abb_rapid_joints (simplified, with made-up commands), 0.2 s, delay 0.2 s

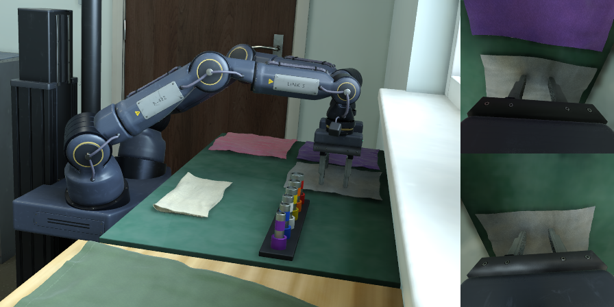R joints -25 64 -28 37 6 87 -80, 644 -77 803, 0 0 -100, -100 0 0, 46. L joints -13 61 11 38 -28 88 -69, 644 84 802, 0 0 -100, 100 0 0, 46. Torso joints 312. Base. Camera 678 -1469 1206, -20 95 -25, 97 22 6
T_ROB_R: MoveAbsJ [-25.0,63.9,-28.4,36.6,5.7,86.6,-79.6], v10, fine, tool0;
T_ROB_R: g_MoveTo 46.4;
T_ROB_L: MoveAbsJ [-12.6,61.3,10.8,38.2,-28.4,87.7,-68.7], v10, fine, tool0;
T_ROB_L: g_MoveTo 46.3;
Set_torso [311.9];
Set_base [0.0,0.0,0.0];

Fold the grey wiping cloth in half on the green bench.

T_ROB_R: MoveAbsJ [-25.1,63.6,-28.4,37.2,5.6,86.3,-79.6], v20, fine, tool0;
T_ROB_L: MoveAbsJ [-12.6,61.2,10.8,38.7,-28.4,87.5,-68.5], v10, fine, tool0;
Set_base [-0.1,0.0,0.0];
